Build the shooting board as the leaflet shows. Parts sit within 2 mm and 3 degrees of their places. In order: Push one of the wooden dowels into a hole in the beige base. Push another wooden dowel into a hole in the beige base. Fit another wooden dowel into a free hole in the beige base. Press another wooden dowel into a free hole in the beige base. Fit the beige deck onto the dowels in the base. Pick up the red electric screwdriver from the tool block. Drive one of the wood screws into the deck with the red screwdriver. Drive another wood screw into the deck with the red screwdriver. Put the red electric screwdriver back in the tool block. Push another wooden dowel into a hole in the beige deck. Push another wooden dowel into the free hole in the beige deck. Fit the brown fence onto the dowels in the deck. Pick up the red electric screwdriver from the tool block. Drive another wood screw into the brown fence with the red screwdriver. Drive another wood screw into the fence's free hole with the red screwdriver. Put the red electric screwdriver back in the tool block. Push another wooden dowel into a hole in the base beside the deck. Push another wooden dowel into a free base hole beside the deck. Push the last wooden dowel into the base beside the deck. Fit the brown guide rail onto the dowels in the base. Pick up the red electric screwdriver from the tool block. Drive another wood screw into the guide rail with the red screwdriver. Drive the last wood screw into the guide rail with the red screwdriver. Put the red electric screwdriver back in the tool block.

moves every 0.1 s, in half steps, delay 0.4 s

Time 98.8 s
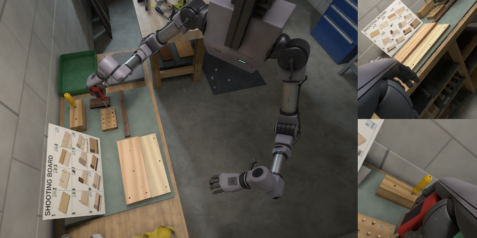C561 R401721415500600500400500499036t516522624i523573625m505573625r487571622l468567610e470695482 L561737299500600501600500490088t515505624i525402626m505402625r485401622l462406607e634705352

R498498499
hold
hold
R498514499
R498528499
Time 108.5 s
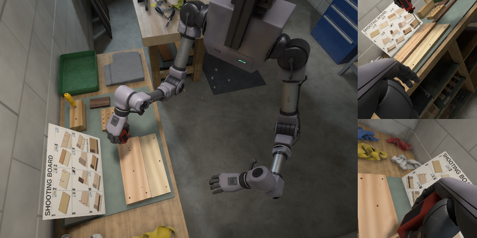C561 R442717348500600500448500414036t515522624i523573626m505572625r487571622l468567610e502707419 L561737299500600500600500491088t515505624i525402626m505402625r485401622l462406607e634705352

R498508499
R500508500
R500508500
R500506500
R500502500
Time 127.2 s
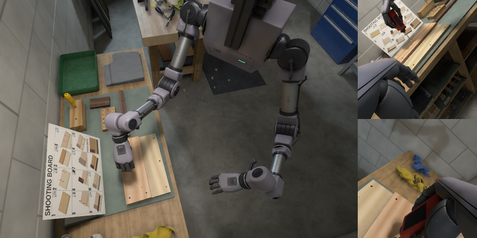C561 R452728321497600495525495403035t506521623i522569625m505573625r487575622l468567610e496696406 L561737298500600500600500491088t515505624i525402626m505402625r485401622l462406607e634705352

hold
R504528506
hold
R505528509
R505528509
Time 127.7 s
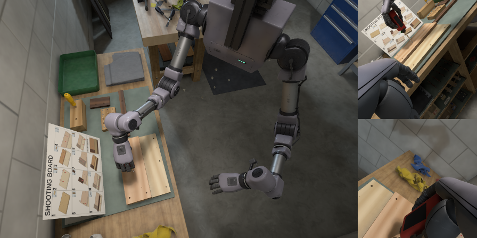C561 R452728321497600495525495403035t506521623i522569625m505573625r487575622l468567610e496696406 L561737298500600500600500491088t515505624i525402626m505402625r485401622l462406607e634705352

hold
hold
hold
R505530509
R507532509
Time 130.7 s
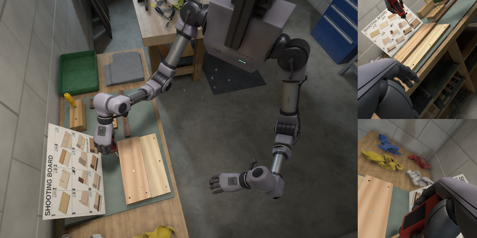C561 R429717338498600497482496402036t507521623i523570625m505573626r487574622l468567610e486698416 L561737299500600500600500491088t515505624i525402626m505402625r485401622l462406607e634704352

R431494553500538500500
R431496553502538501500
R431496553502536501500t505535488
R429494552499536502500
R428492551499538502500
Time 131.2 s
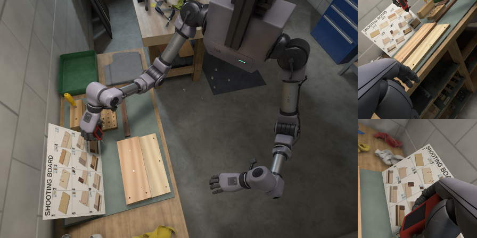C561 R410716352497600498449496414035t506521623i523570625m505573626r487574622l468567610e478698426 L561737299500600500600500491088t515505624i525402626m505402625r485401622l462406607e634705352

R432494551502538501500
R431494553502538501500
R429494554501538503500
R429494552499536502500
R429494552500538500500t505535489r501494499
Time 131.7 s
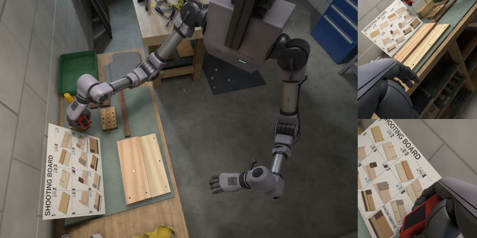C561 R391715367496600499422497437035t505521623i523569625m505573626r487575622l468567610e470695433 L561737299500600500600500491088t515505624i525402626m505402625r485401622l462406607e634705352

R430492550502536501500
R435494548502534501500
R442496543502532501500
R454496535501526503500
R468496523499516502500
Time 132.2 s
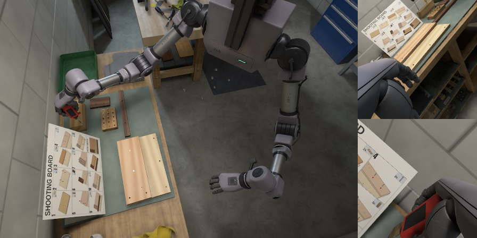C561 R372714381497600500405497468035t505521623i522569625m505573626r487575622l468567610e462688434 L561737299500600500600500491088t515505624i525402626m505402625r485401622l462406607e634705352

R480496515500510500500
R489496506502506501500
hold
hold
hold
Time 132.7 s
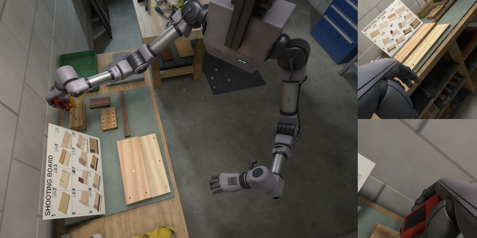C561 R359714391497600501401497491035t504521623i522569625m505573626r487575622l468567610e457680431 L561737299500600500600500491088t515505624i525402626m505402625r485401622l462406607e634705352

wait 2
R500512500500502500500
R500526500500504500500
R500526500500504500500
R500514500
R498510499
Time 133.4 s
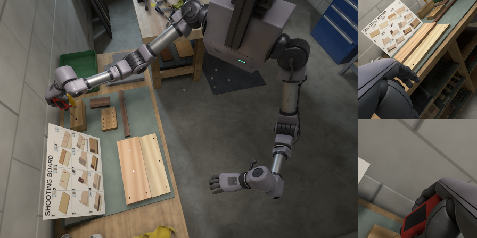C561 R358714391496600502400496492035t504521623i522569625m505573626r487575622l468567610e456679430 L561737299500600500600500491088t515505624i525402626m505402625r485401622l462406607e634705352

R500514500
R500518500
R500522500
R500530500
R500534500
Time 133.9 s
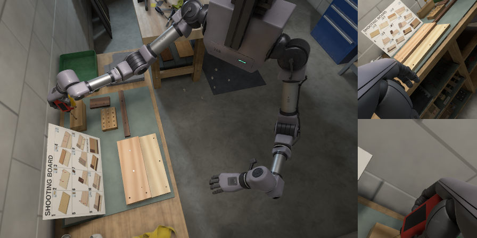C561 R359719391496600502400496495035t504521623i522569625m505573626r487575622l468567610e457680430 L561737299500600500600500490088t515505624i525402626m505402625r485401622l462406607e634705352

R500536500
R498536499
R498530499
R500520500
R500514500
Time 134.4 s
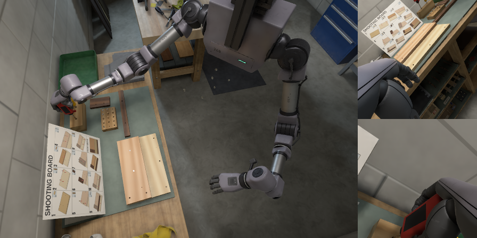C561 R359727391496600502400496495035t504521623i522569625m505573626r487575622l468567610e458680429 L561737299500600500600500490088t515505624i525402626m505402625r485401622l462406607e634705352

R498510499
hold
hold
hold
hold
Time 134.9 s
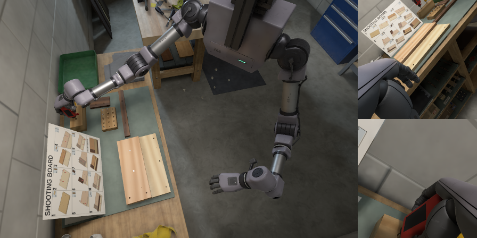C561 R359735391496600502400496495035t504521623i522569625m505573626r487575622l468567610e459680427 L561737299500600500600500490088t515505624i525402626m505402625r485401622l462406607e634705352

R500502500t504522495i499489497m500492498r501496499
R499504502t501504500i500498500m500499500r500499500
Rt500499500i500501500m500501500r500501500l500501500
hold
Ri500501500m500501500r500501500l500502500
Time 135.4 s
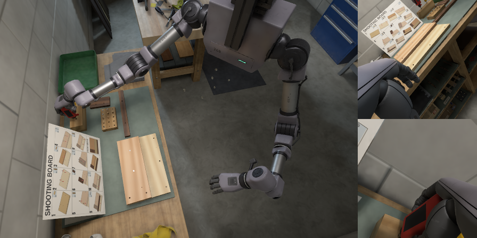C561 R359735391496600502400496495035t504521623i522569625m505573626r487575622l468567610e458680426 L561737299500600500600500490088t515505624i525402626m505402625r485401622l462406607e634705352

Rt500500499i500501500m500501500r500502500
Rt500497500i500504500m500504500r500505500l499504500
R502500501t505493501i501508500m500507500r499508500l498510500
R502482501t508490501i501511500m500509499r499511499l497514500
R500462500t509488501i501512500m500510499r499513499l498512500
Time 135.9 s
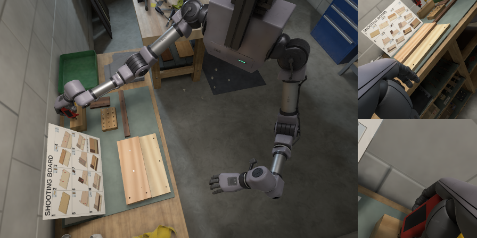C561 R358736391496600502400496495040t504518623i523570625m505575626r487576622l468568610e458679426 L561737299500600500600500491088t515505624i525402626m505402625r485401622l462406607e634705352

R498438499t507492501i501509501m500508500r499509499
R500424500t504497500i500505500m500504500r500502500
R505416504t502501500i500502500m500501500r500497500l500502500
R510416513m500499500r500496500
R527440538r500497500l500502500
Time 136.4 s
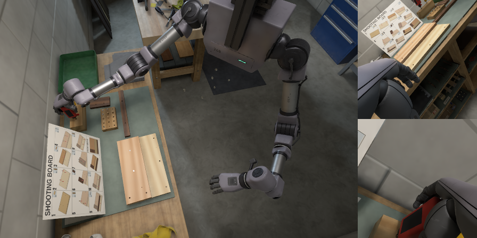C561 R359732392496600502400496495060t511508624i524582625m505584625r485589621l465582610e458680428 L561737299500600500600500491088t515505624i525402626m505402625r485401622l462406607e634705352

R546468559l500502500
R559492571
R560498574
R557502575
R554502571499502497500
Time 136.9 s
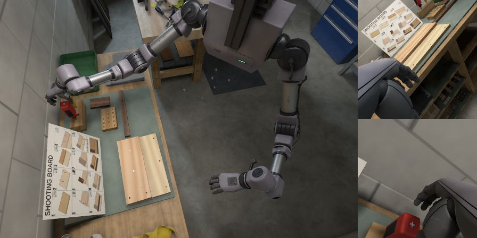C561 R361711395495600502400496495067t515506624i524587625m505588625r485589621l464587610e457683436 L561737298500600500600500491088t515505624i525402626m505402625r485401622l462406607e634705352

R548502560
R539502550
R528502536
R516500522
R509500510
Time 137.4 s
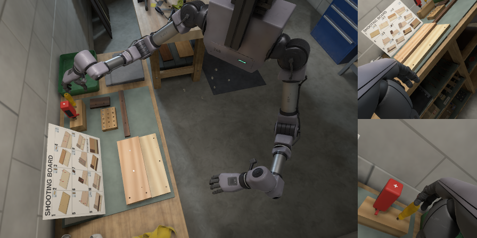C561 R376710414495600502400496495067t515506624i524587625m505588625r485588621l464587610e460689469 L561737299500600501600500490088t515505624i525402626m505402625r485401622l462406607e634705352

hold
R500500500
hold
hold
Rt500498501i500503501m500501500r500498500
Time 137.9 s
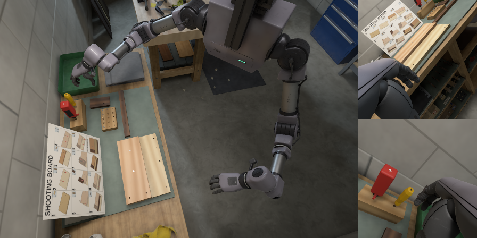C561 R384710423496600502400496496067t515506624i524587625m505588625r485588621l464587610e459680488 L561737299500600500600500491088t515505624i525402626m505402625r485401622l462406607e634705352

Rt500493501i501508501m500506501r501484496l501493501
Rt500487500i501511500m500512500r503459478l507468496
Rt500485498i501514498m500516500r503457459l510451474
Rt500489498m500513499r502470455l507461452
Ri501506499r500490470l502484458
Rl499501478
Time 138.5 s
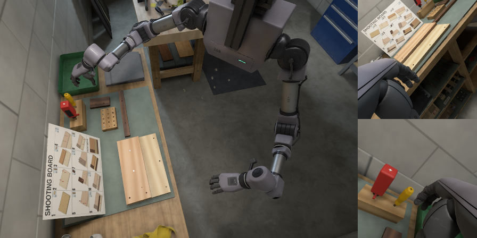C561 R384710423496600502400496496072t515503625i525591626m505589626r486584621l464585610e459680488 L561737299500600500600500490088t515505624i525402626m505402625r485401622l462406607e634705352

Rr500500494l500501493
Rr500501496l500501496
B503501503
B512506516
Rl500500499 B524512533
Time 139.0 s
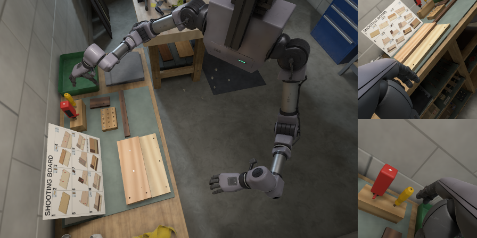C561 R384710423496600502400496496096t515488623i526606624m505606625r489539570l473537564e459680488 L561737299500600500600500490088t515505624i525402626m505402625r485401622l462406607e634705352

B533517547
B535517550
B529514542
B518509526
hold
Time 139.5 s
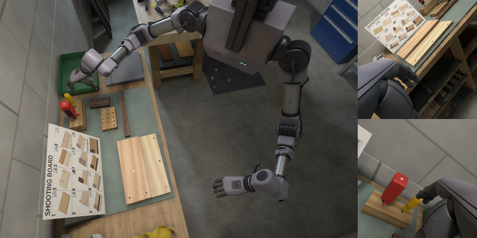C561 R384710408496600502400496491096t515488623i526605624m505606625r489540567l473538560e456680477 L567737293500600500600500495088t515505624i525402626m505402625r485401622l462406607e637705349

hold
hold
hold
hold
hold
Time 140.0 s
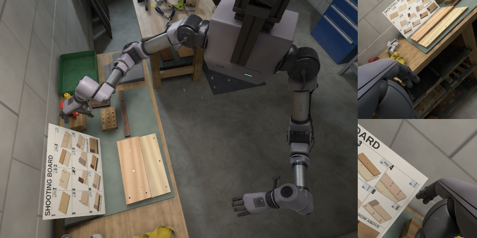C561 R387710370496600501402497479096t515488623i526605624m505606625r489540567l473537560e450680448 L583737278500600500600500508088t515505624i525402626m505402625r485401622l462406607e646704344

R505518510500498500500t500508501i500497501m500496500
R510540521500496500500t500512501i499494501m500493500
R514562533499494497500t500514501i499491501m500490500
R515570536499492497500t500512500i499490500m500489500
R518582543499490497500t500511500i499490499m500489500
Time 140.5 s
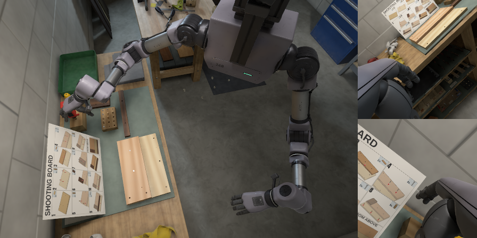C561 R387710371496600501402496479096t515488623i526605624m505606625r489540567l473537560e450680449 L583737279500600500600500507088t515505624i525402626m505402625r485401622l462406607e646705344

R520588546499488497500t500511500i499490499m500489500
R522588547499488497500t500511500i499490500m500489500
R518584545498490496500t500512500i499490500m500489500
R515574539497492498500t500511500i499489500m500489500
R514558530498494499500t500509500i499489500m500489500
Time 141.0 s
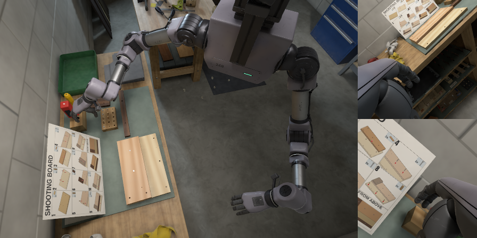C561 R391727380498600501404498473071t515506624i525592625m505592625r489540567l473537560e451675461 L583737279500600500600500507088t515505624i525402626m505402625r485401622l462406607e646705344

R510540521500496500500t500508500i499489500m500489500
R505526515500498500500t500508500i499489500m500489500
R503512507t500502500i500495500m500496500
Rt501508498i500496499m500496499r500500498l500500499
R500500500t500499500i500499500m500499500r500500499l500501500
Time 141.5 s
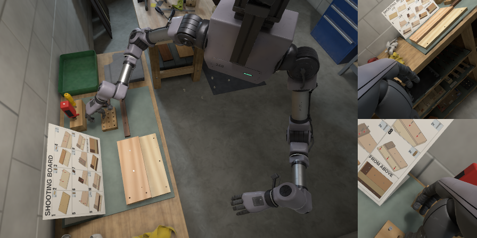C561 R396748391500600500407500464038t515522624i523575625m505575625r489540567l473537560e458677470 L583737279500600500600500507088t515505624i525402626m505402625r485401622l462406607e646705344

Rt500502500i500496500m500496500l500500501
Rt499501501i500497501r500500501l500500501
Rt500505499i500498499m500497499l500499500
Rt500499500i500499500m500499500
Rt500502500i500498500m500499500
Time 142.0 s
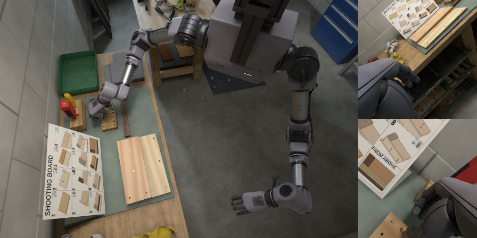C561 R396751393500600500407500463019t516531623i522565625m505565625r489540565l473538559e460679471 L583737279500600500600500507088t515505624i525402626m505402625r485401622l462406607e646705344

Rt501513496i499492498m500494498r500500498l500501498
Rt500499500i500500501m500500501r500499500l500501500
Rt500497501i500502501m500501501r500500501
Rr500500501l500500501
hold
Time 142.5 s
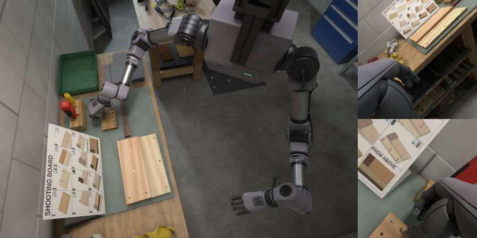C561 R396751393500600500407500463015t515532624i522562625m505562625r489540566l473537559e460679471 L583737279500600500600500507088t515505624i525402626m505402625r485401622l462406607e646705344

R500502500
R500514500
R500528500
R501540498
R500542500
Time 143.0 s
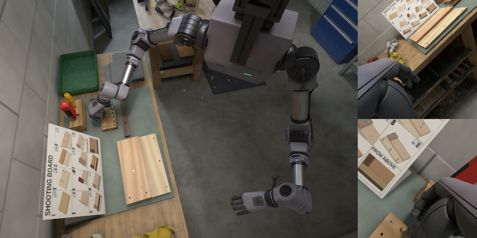C561 R396751393500600500407500463014t515532624i522562626m505561625r489540566l473538559e460679471 L583737279500600500600500507088t515505624i525402626m505402625r485401622l462406607e646705344

R500538500
R500530500
R501518498
R500512500
hold
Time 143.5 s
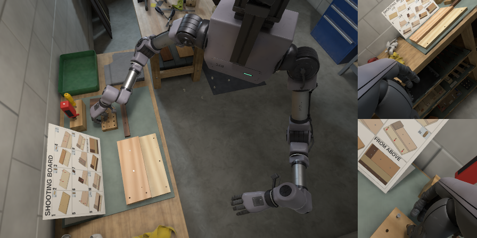C561 R396760393500600500407500463015t515532624i522562626m505561625r489540566l473538559e465687467 L583737279500600500600500507088t515505624i525402626m505402625r485401622l462406607e646705344

hold
hold
hold
hold
Rt500504500i500495500m500496500
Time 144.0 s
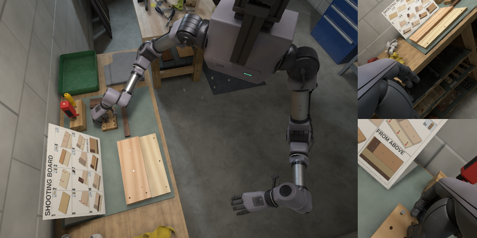C561 R396764393500600500407500463015t515532624i522562626m505561625r489540566l473538559e468692464 L583737279500600500600500507088t515505624i525402626m505402625r485401622l462406607e646705344

Rt500505500i499494500m500495500
Rt500505500i499493500m500495500
Rt500505500i499493500m500495500
Rt500504500m500495500
Rt500505500i500496499m500494500
Rt500504498i500496498m500498498r500500499
Rt501508497i500495498m500497497r500500497l500500498
Rt501509496
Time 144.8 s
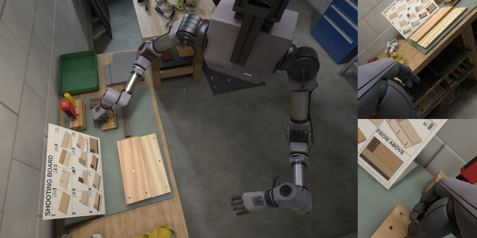C561 R396764393500600500407500463003t515537624i521555626m505556626r489540566l473538559e468692464 L583737279500600500600500507088t515505624i525402626m505402625r485401622l462406607e646705344

Rt501509497m500495498r500500497l500500497
Rt500507498i500497499m500495498r500500497
Rt500505498i500498499l500500498
Rt500505499m500496498r500500497l500500498
R500488500r500501498l500500498
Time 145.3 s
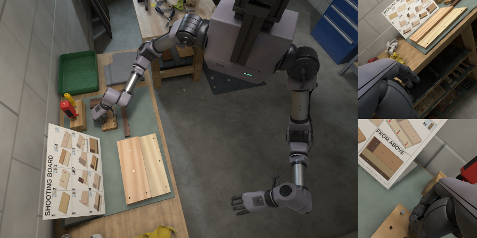C561 R396764393500600500407500463000t515539624i521550625m505555625r489540564l473538558e468692464 L583737279500600500600500507088t515505624i525402626m505402625r485401622l462406607e646705344

R500466500i500499500r500501498l500501498
R505450489501498498500
R516448468501496498500
R525462447500490500500
R533482435500478500500
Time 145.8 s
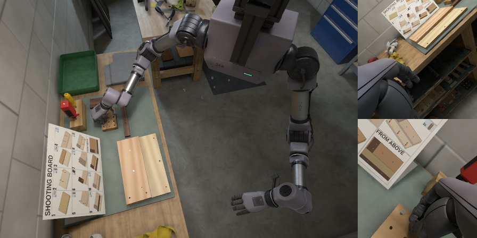C561 R396763393500600500407500463000t515539624i521550625m505554625r489540560l473538555e467691465 L583737279500600500600500507088t515505624i525402626m505402625r485401622l462406607e646705344

R538494424500468500500
R544498411500466500500t500506498i500498499m500495498r500501499l500501499
R546498404500468500500
R549500399500470500500
R546500404500470500500t500507498
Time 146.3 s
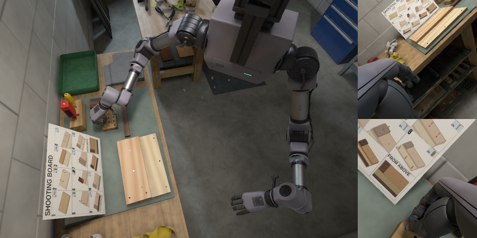C561 R401752383500600500411500455000t515539624i521551625m505555625r488541559l473539553e465690464 L583737279500600500600500507088t515505624i525402626m505402625r485401622l462406607e646705344

R547498402498468499500
R548498405498468499500r500500499
R550498401500468500500t500507497m500494497l500500499
R548498400500468500500
R547498402500470500500r500501499
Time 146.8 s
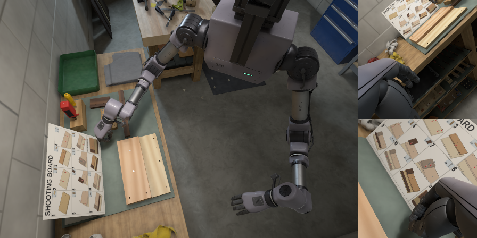C561 R414752357500600500428500431000t515540624i521550625m505555626r488542558l472540553e475705444 L583737279500600500600500507088t515505624i525402626m505402625r485401622l462406607e646705344

R547498402500470500500
R548498405500470500500
R546498404500468500500
R548498400500468500500
R548498400498470499500
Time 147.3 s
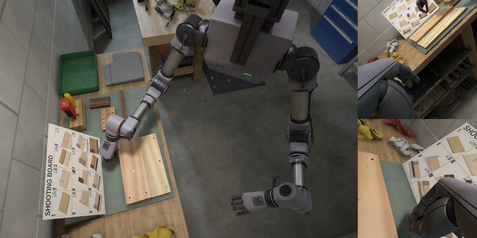C561 R427752331500600500451500413000t515540624i521551625m505554625r488542557l472540552e484710418 L583737279500600500600500507088t515505624i525402626m505402625r485401622l462406607e646705344

R547498406498470499500
R540498416500474500500
R534498429499478502500
R527498448499484502500
R519500464500488500500
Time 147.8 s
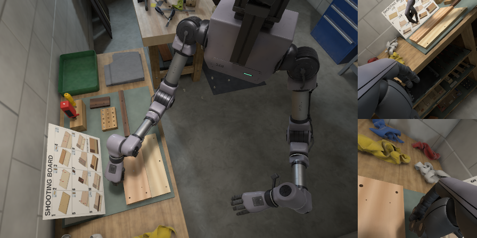C561 R440751304500600500478500402000t515540624i521551625m505554625r488543556l472540552e490705393 L583737279500600500600500507088t515505624i525402626m505402625r485401622l462406607e646705344

R511498479
R503498492498498499500
hold
hold
R500500500
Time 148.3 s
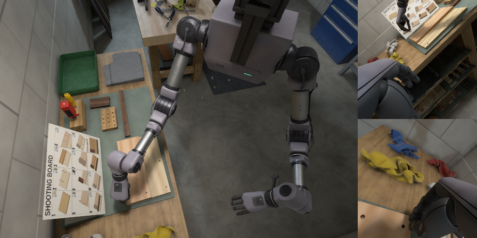C561 R448751287500600501497501400000t515540624i521551625m505554625r488543556l472540552e492695377 L583737279500600500600500507088t515505624i525402626m505402625r485401622l462406607e646705344

hold
hold
R500516500
R499532502
R499534502
R497530501t500508498m500493497l500501499
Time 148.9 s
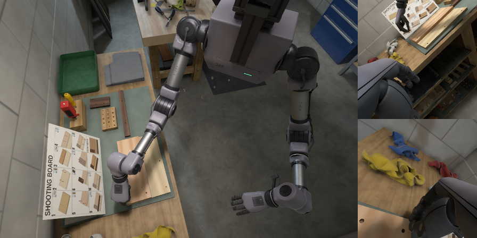C561 R449751286500600500498500400000t515540624i521551625m505554625r488543556l472540552e492695376 L583737279500600500600500507088t515505624i525402626m505402625r485401622l462406607e646705344

R498524499
R500516500
R500508500
R500506500
R500506500
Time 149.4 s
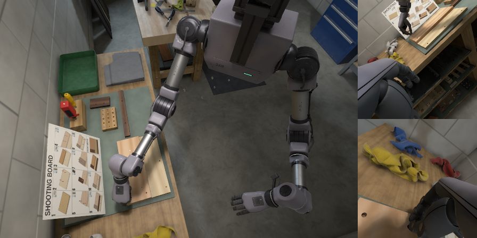C561 R448758286501600500498500400000t515540624i521551625m505554625r488543556l472540551e491694375 L583737279500600500600500507088t515505624i525402626m505402625r485401622l462406607e646705344

R500508500
R500506500
R502506501
hold
hold
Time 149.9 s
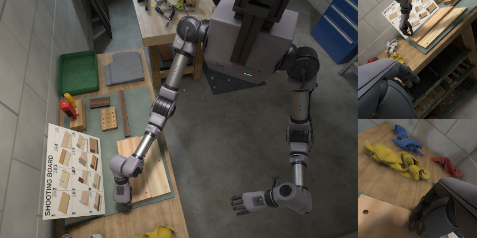C561 R448761286501600500498500400000t515539624i521550625m505553625r488543556l472541551e491693374 L583737279500600500600500507088t515505624i525402626m505402625r485401622l462406607e646705344

hold
Rt499507498m500496498
R502502501t500503499i500499500m500498499
R502500501t500499500i500501500m500501500
R500498500
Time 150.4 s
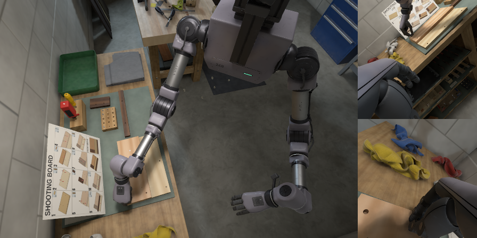C561 R448761286500600500498500400000t515539625i521550625m505553625r488543556l472541551e491693374 L583737279500600500600500507088t515505624i525402626m505402625r485401622l462406607e646705344

R500492500t500499500i500501500m500501500
R500486500t500499500i500502500
R498482496t500497500i500503500m500502500
R497482491t500494500i501508500m500506500r500499502l500499502
R494486480t500495500i501509500r500498506l500499504
